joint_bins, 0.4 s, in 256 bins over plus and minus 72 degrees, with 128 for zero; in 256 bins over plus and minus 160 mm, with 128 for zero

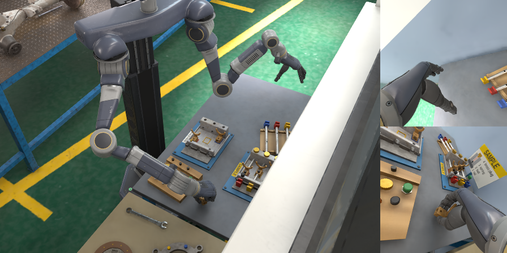R joints 39 61 -100 60 107 -51 -75, 520 -129 35, 1 0 -100, 13 99 0, 17, tips 15 29 124, 23 61 125, 6 61 125, -10 40 61, -21 40 55. L joints 34 25 21 110 -4 -97 -10, 361 520 222, 0 0 -100, -67 -74 0, 96, tips 15 12 123, 21 -106 124, 4 -106 125, -13 -107 122, -28 -104 102. Torso joints 618. Base. Camera 1199 -712 1358, -56 43 -71, 62 78 -2

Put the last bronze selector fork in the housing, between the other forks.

120 135 126 141 130 112 115 7 128 128 128 128 128 128 128 128 128 128 129 126 128 129 127 128 128 128 128 128 128 128 255 128 128 128 128 128 128 128 128 128 128 128 128 128 128 128 129 128 128 128
